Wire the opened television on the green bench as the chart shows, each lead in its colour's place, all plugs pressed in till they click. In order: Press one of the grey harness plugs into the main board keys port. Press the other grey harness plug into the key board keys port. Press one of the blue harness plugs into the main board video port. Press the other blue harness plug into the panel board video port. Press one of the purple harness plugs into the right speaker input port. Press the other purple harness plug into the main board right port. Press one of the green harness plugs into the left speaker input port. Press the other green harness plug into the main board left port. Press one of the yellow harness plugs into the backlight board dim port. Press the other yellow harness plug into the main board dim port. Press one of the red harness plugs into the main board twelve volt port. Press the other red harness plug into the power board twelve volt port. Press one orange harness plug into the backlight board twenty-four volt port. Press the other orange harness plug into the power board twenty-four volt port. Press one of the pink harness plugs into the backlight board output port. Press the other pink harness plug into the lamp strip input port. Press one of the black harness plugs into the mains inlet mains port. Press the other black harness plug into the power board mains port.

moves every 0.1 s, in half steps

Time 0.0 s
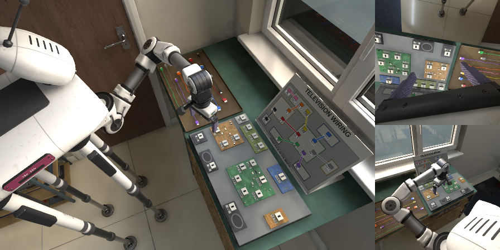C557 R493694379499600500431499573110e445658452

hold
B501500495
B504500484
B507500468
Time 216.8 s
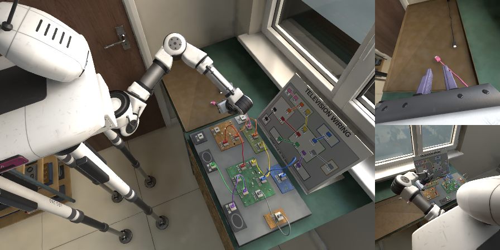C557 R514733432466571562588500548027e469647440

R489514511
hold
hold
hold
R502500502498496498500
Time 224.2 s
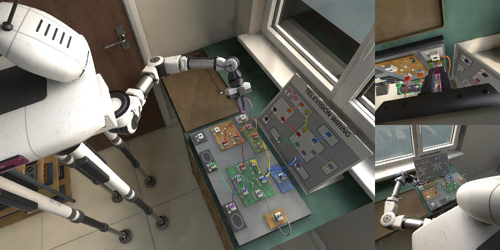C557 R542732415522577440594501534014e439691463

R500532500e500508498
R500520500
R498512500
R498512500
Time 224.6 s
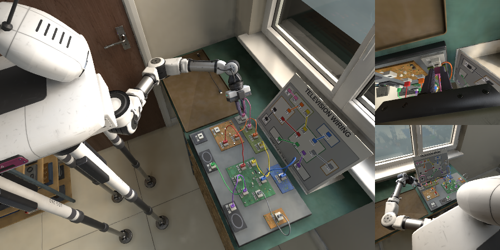C557 R541736415521578440594501534014e440693462

R496510498
R494508497
R502508500
R510510503
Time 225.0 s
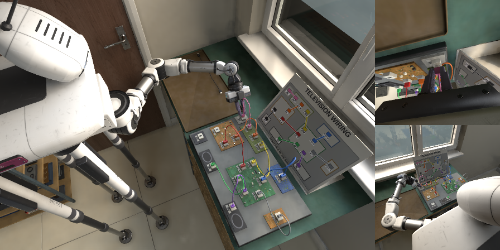C557 R541737415521577440594501534014e439694462

R508512503
R502512500
R500514500
hold
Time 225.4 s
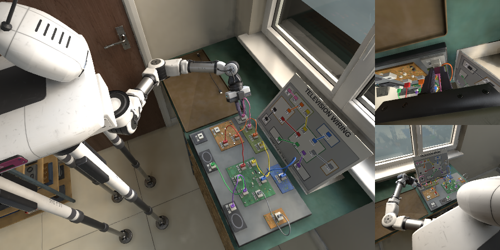C557 R541737415521577440594501534014e440695462

hold
R500514500
R500516500
R500518500
R500520500
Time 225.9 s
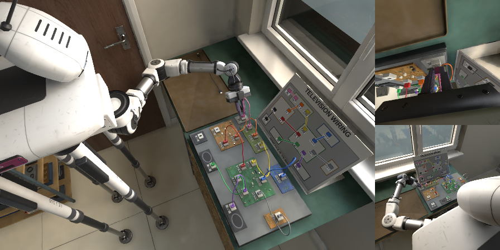C557 R541738415522577440594500534014e439695462

R500518500
hold
hold
R500508500
R500502500504500502513
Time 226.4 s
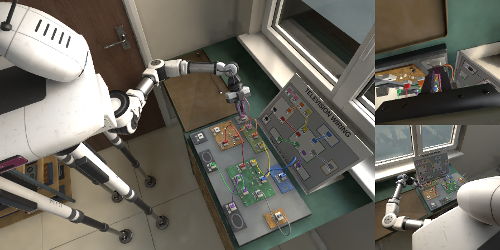C557 R541738415522577440594500534014e439696462

hold
hold
R500500500
hold
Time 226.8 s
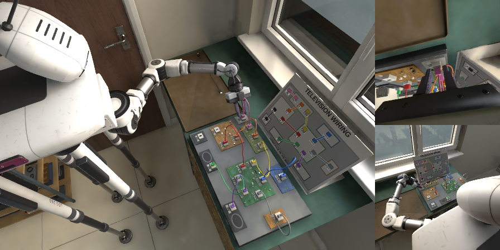C557 R541738415521578441594501534027e439695462

hold
hold
R497492506
R495482512
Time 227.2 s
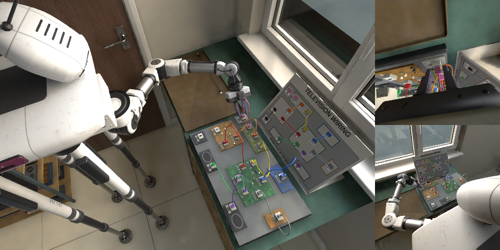C557 R541737416521578441594501534027e439695462

R492466521e487478507
R489454531e485470509
R486444541e483470509
R481442551e479476508
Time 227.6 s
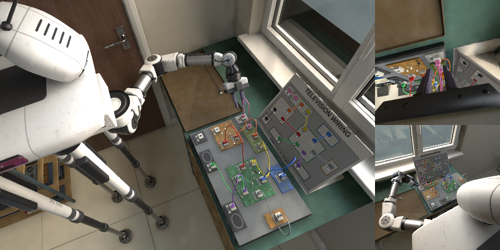C557 R538726423521578441594501534027e437689464

R474450562498500500500e471478509
R468466571496500500500e467486509
R463484583496500498500e465496509
R460498589496500498500
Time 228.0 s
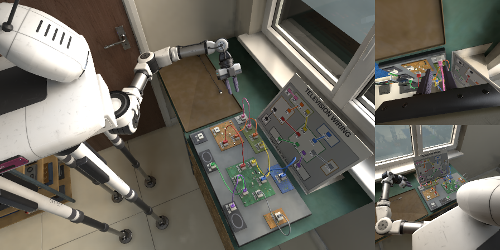C557 R531720440522576439594500535027e430686466

R458506591496500500500
R458512589496500500500e476512502
R461526583496500498500e480508502
R463540577496500498500
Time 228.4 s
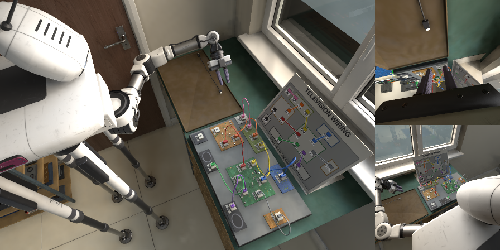C557 R522724458523574437594500535027e424689467

R468552565496500500500
R475554554498500500500
R483544539
R488528525500500500500
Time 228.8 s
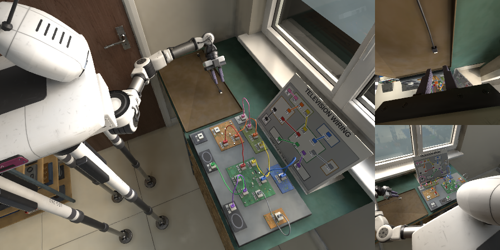C557 R517734469524572435594500535027e423695466

R495514512
R500506504
R500500500500500500500
R500500500
hold
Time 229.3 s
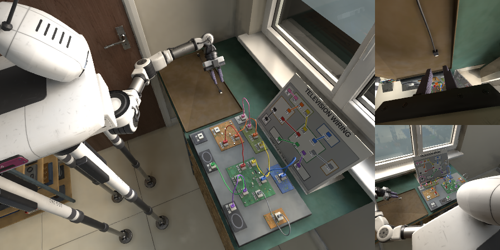C557 R517735470524572435594500535027e423696466

R502512498e500500500
R503524494e498508498
R505538492498498498500e500522496
R505548490496498498500e501526494
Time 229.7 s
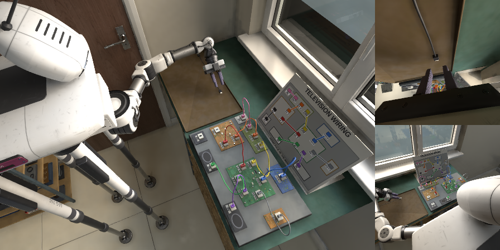C557 R517742469525571435594500535027e423698465

R505546492
R502536496
R500524498
R500514500
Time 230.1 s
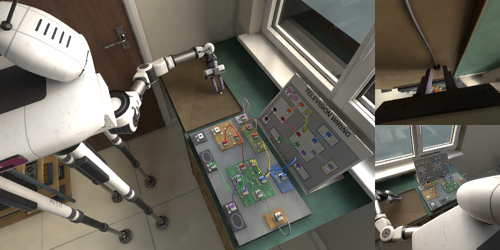C557 R518749468525571434594500535027e423702464

R502506500
hold
R500500500
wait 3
R500502498500504500500
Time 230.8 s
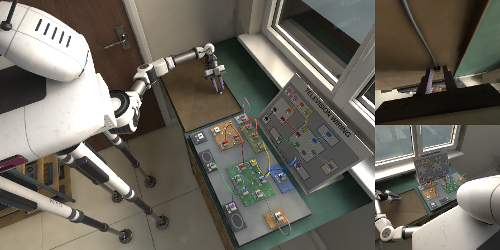C557 R518749468525571434594500535027e424702464

R500502498500508502473
hold
R500500498500502500500
R500500500
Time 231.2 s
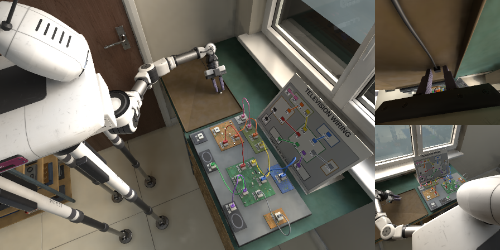C557 R518749468522571433595500532025e426702464

hold
hold
hold
hold
R500492500502500500500
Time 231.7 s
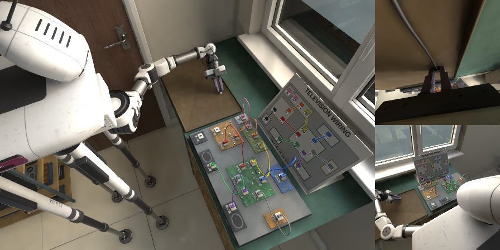C557 R518749468522571433595500532014e426702464

R500480500506500503500
R498462498512500505500
R497446492518500506500e481454512
R494438481525500508500e478436516
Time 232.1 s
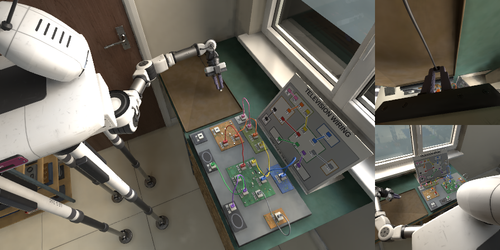C557 R518742467520577440595500532014e423696465

R489434471533500511500
R484436456535500513500
R481442448535500513500
R477450442535500513500
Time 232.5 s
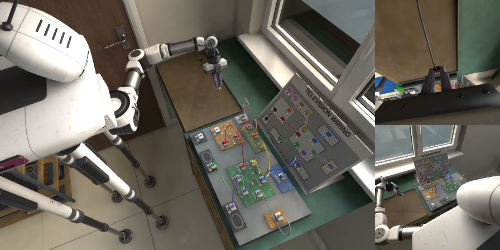C557 R514728458513591461595500532014e418681468

R475458438535498513500e490426499
R474472431535500513500e505422494
R474484427535500513500
R473492423535500513500
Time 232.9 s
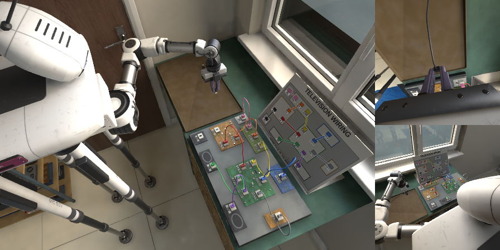C557 R509722443504599488594501533014e418665467

R471496423535500513500
R471500421535500513500
R471500421535500513500e565438474
R473500421535498513500e577440467
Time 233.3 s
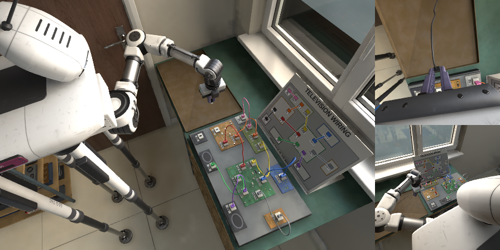C557 R502722426494599515594501533014e428652463

R471500421535498513500e590452460
R471500421535500513500e602488461
R471502423537500513500e613500454
R473510423537500513500e620494436
